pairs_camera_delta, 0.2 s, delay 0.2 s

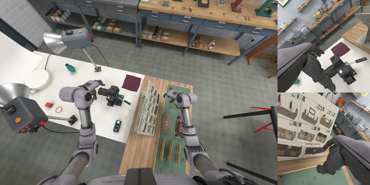R 259 58 828, -3 41 91, -63 -71 30, 28, tips 15 17 124, 23 77 126, 5 43 74, -11 40 66, -27 37 59. L -286 -9 669, 0 36 93, -29 89 -34, 96, tips 15 12 123, 26 -105 124, 5 -106 125, -16 -106 122, -40 -102 103. Base. Head -3 69. Camera 939, 0 -36 -93

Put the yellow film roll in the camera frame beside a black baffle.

R: position x=+16 y=+18 z=-5 rotation rx=-2.0 ry=+12.9 rz=+27.6 grip=-1 thumb thumb_x=+0 thumb_y=+1 thumb_z=+0 index index_x=+0 index_y=-3 index_z=+0 middle middle_x=+0 middle_y=+0 middle_z=+0 ring ring_x=+0 ring_y=+0 ring_z=+0 little little_x=+0 little_y=+0 little_z=-1 | L: position x=+0 y=+0 z=+0 rotation rx=+0.0 ry=-0.1 rz=+0.0 | base forward=+0 left=+0 turn_left=+0.0
